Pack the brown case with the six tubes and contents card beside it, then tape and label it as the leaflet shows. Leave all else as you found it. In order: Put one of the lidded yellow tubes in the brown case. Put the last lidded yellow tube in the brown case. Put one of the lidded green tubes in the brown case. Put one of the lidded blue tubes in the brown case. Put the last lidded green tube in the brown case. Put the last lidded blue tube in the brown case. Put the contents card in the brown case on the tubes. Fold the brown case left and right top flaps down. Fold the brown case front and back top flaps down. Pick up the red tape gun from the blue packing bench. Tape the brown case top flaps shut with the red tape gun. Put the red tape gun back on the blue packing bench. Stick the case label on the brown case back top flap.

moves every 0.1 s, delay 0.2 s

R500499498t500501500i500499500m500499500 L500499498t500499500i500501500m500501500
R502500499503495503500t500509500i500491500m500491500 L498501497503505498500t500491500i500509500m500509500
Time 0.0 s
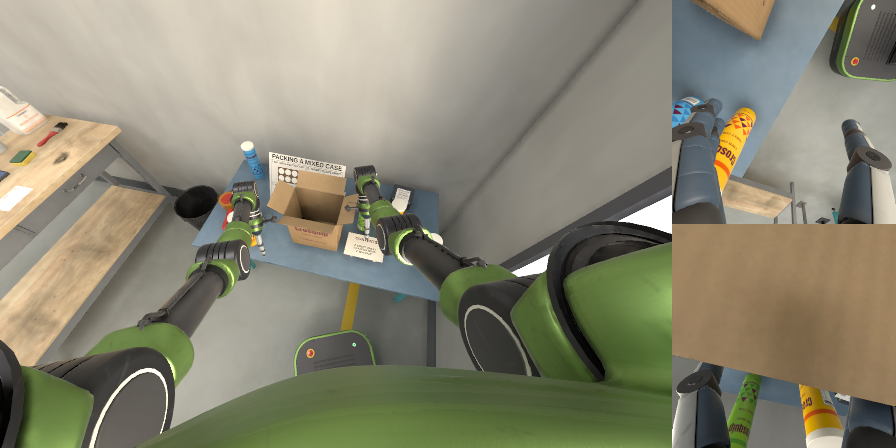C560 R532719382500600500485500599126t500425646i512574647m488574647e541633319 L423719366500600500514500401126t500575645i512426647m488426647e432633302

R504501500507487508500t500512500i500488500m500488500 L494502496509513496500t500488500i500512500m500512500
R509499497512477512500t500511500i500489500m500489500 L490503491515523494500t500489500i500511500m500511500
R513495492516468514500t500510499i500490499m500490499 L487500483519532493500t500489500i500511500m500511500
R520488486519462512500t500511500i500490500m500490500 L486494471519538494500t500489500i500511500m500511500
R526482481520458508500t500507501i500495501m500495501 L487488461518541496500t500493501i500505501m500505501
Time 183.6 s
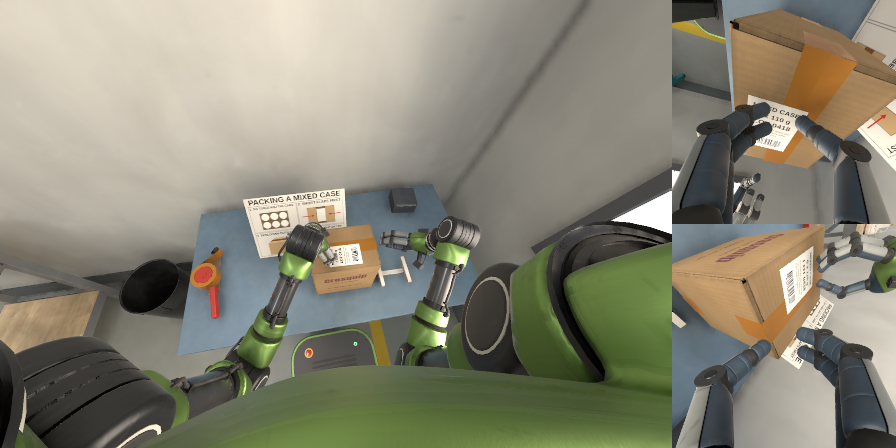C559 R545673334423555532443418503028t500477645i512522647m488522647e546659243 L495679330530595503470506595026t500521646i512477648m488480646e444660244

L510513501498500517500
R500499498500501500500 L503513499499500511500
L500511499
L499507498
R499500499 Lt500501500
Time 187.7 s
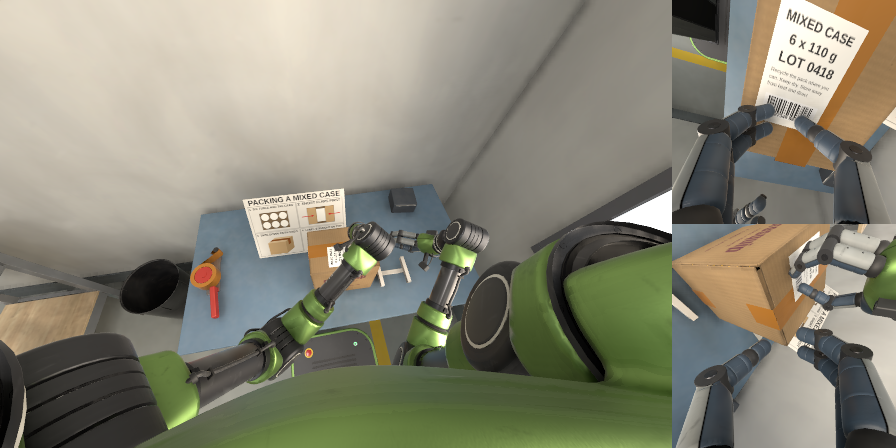C559 R549673334425555536443418507028t500477645i512522647m488522647e544659243 L518682329502600500468500595022t500520645i512481646m488480646e462655258

L483503497t500501500m500502499
L483503497
L484503497
L484503498t500502501m500503500
L484503498t500501501
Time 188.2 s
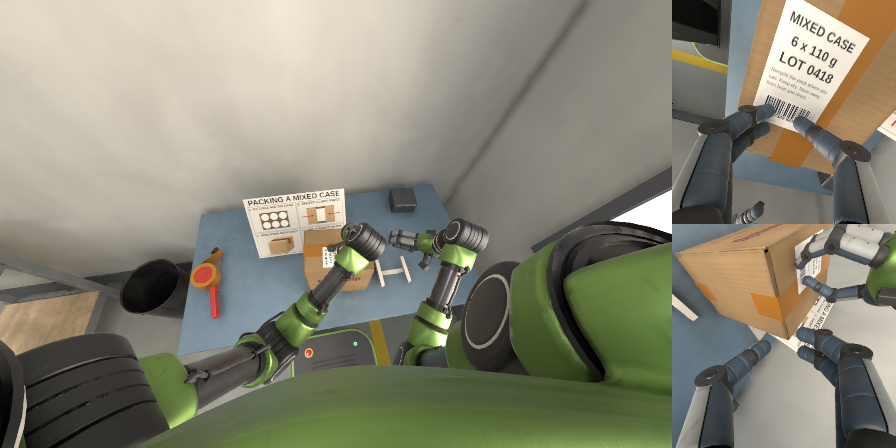C559 R549673334425555536443418507028t500477645i512522647m488522647e544659244 L513682328502600500468501595023t500519644i512482646m488477647e459656256

L483503498t500500501m500505499
L483503497m500505499
L484503497
L484503497t500501500m500504499
L484503497t500502500i500499500
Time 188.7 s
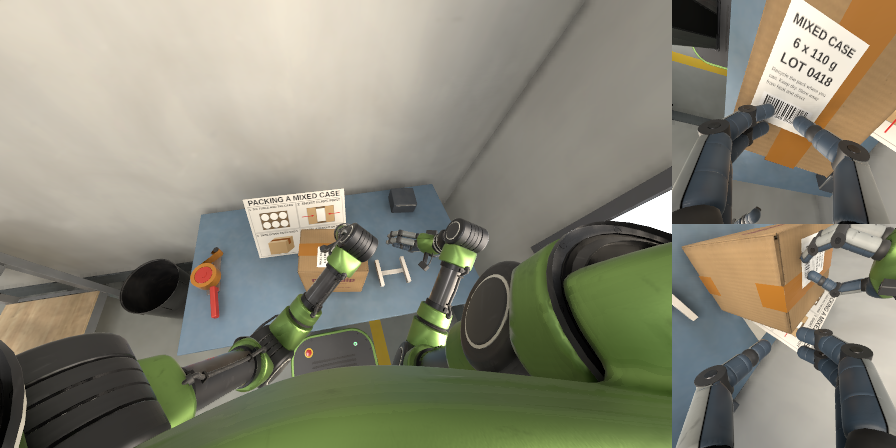C559 R549673335425555536443418507028t500477645i512522647m488522647e544659244 L508682328502600500468501595023t500519645i512481646m488476647e456657254

L484503497
L484503497
L484503497
L484503498t500500501m500505499
L484503498t500499500i500501500m500506499
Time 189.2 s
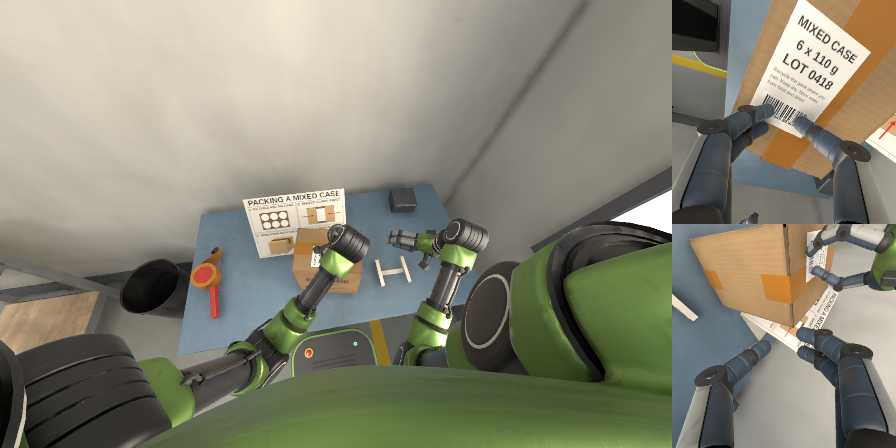C559 R549673335425555536443418507028t500477645i512522647m488522647e544659244 L503682328502600500468501595024t500520645i512481646m488476647e453658252

L483503498m500507499
L483503497
L483503497t500501500m500506499
L486503497i500499500
Lm500505499
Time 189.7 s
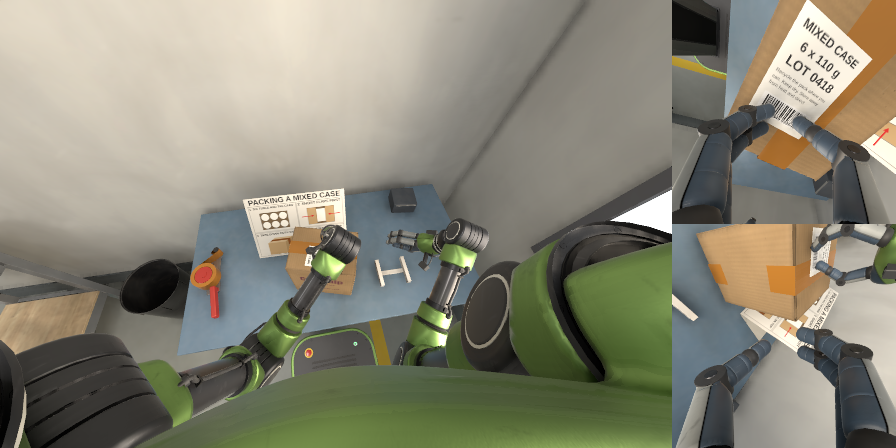C559 R549673335425555536443418507028t500477645i512522647m488522647e544659244 L498682327502600500468501595022t500518645i512482646m488476647e450659250

L494503499t500502501
hold
hold
R493506496499498500500 L496497499t500501500
R486513491498496500500 L494491499
R479521486496493501500 L487486500501504501500
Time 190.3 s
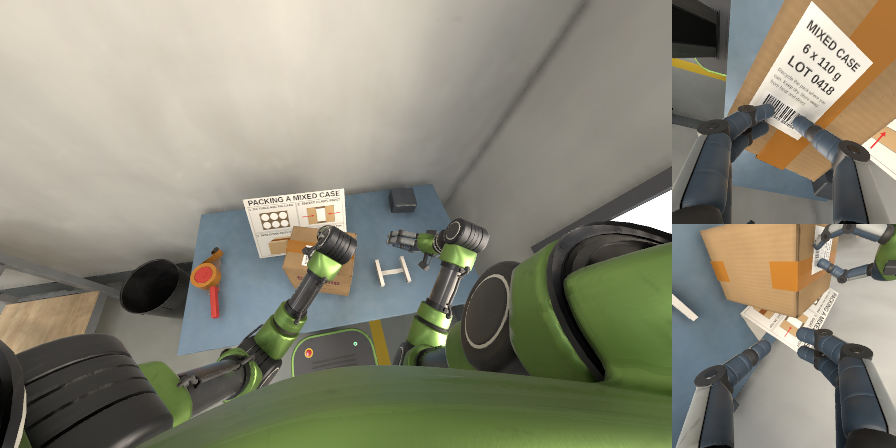C559 R549674334425555536443418507028t500477645i512522647m488522647e544659244 L495682327502600500467501595023t500519645i512481646m488476647e449659249

R476525483495492501500 L478485500501508500500t500502501i500498501m500501500
R474528481495491501500 L467489500500513500500
R473530480495491501500 L460494500500516500500
R473530480495491501500 L457499501500517500500
R473530481494491501500 L459503501501516500500
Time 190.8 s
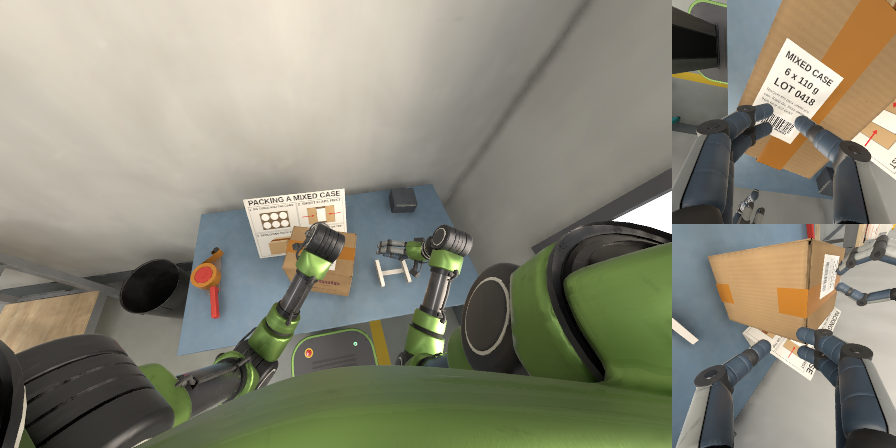C559 R540683329421556525444418506028t500477645i512522647m488522647e544658239 L488678327502600500477501597024t500521645i512480647m488480646e447659247

R473529481494491500500 L471509500501512500500
R474527483495492500500 L484514500
R477520488497494500500 L494514499
R481512493498497501500 L499511499
R486505497
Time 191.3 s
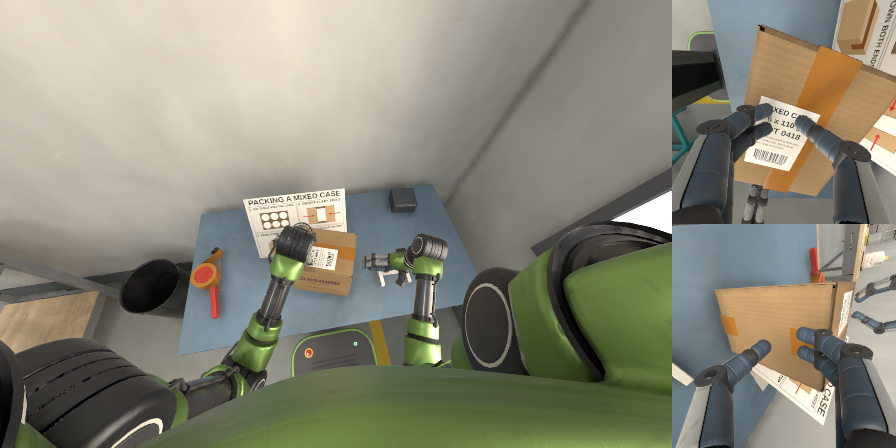C559 R529696321418556510444417505028t500477645i512522647m488522647e545657233 L475681328502600500495500600024t500521646i512480647m488480646e442660240

R490501499
L502504498t500501500
L503503498
L506503498
R500500499 L509503498
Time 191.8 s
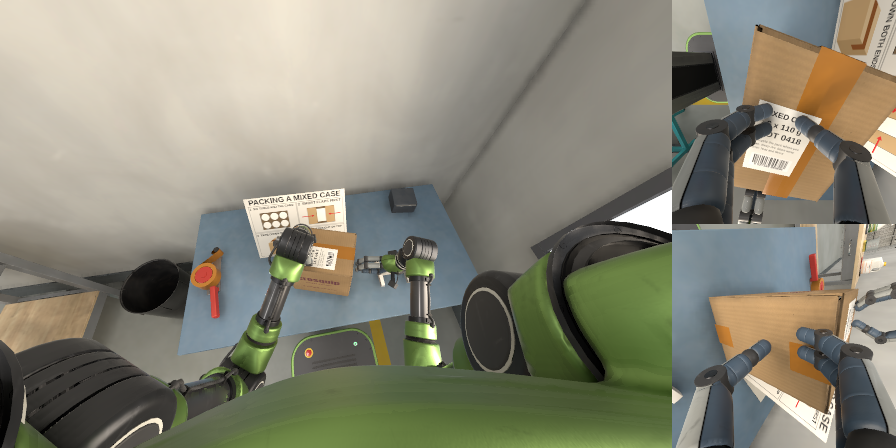C559 R524698321417556508444417505028t500477645i512522647m488522647e547657232 L475682329501600500495500600024t500521645i512480646m488480646e441660239

L512503497
L512503497
L512503497
L512503497i500498501
L512503497m500499501
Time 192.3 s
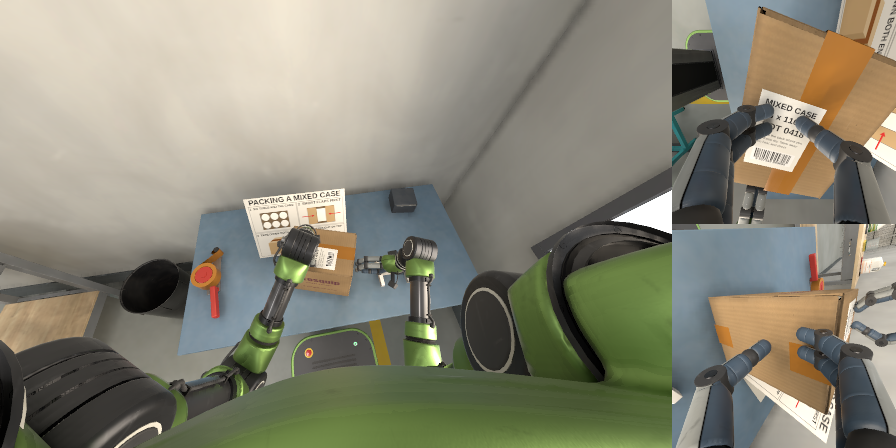C559 R524698321417556508445417505028t500477645i512522647m488522647e547657232 L479682328501600500495500600024t500521645i512481646m488480646e442660240

L512503497
L513503496t500501501i500497502
L513503496m500498501
L512503497
L512504497i500496501
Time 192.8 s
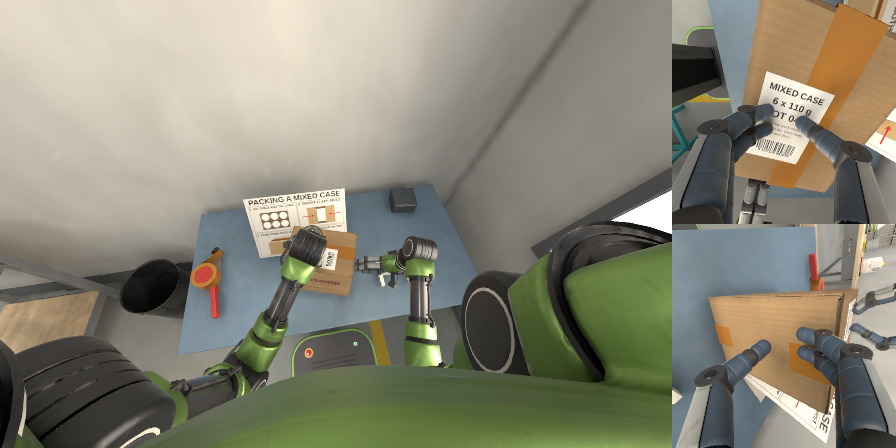C559 R524698321417556508444417505028t500477645i512522647m488522647e547657232 L483682327501600500495500600024t500522645i512481646m488480647e443660241

L512504497m500498500
L513504497i500496501
L513504497i500496501
L512504497
L512504496
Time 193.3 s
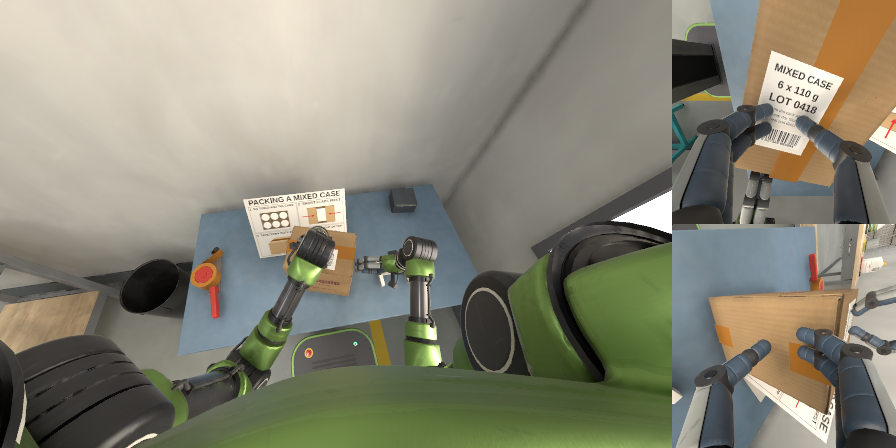C559 R524698321417556508444417505028t500477645i512522647m488522647e547657232 L488682326501600500495500600025t500522646i512480647m488479647e444660242

L512504496
L513504496
L512504497
L509504497
hold
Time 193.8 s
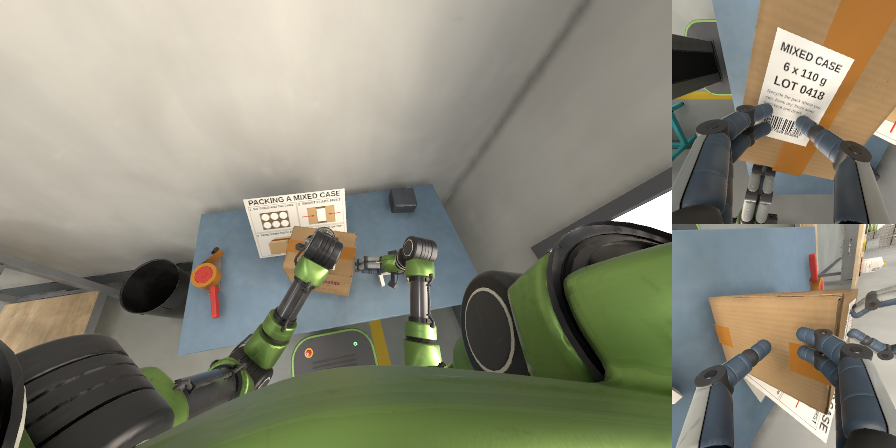C559 R524698321417556508444417505028t500477645i512522647m488522647e547657232 L492682325501600501495500600026t500522646i512479646m488479647e445660244

hold
hold
R509498502t500496500i500504500m500504500 L502493498t500505500i500492501m500496500
R519496504t500487500i500513500m500512500 L500483499t500515500i500482501m500486500
R530493507500502500500t500480500i500520500m500520500 L491473505503501499500t500524499i500474500m500479500
R537491508500504500500t500478500i500522500m500522500 L479471510508502498500t500523499i500478499m500477500
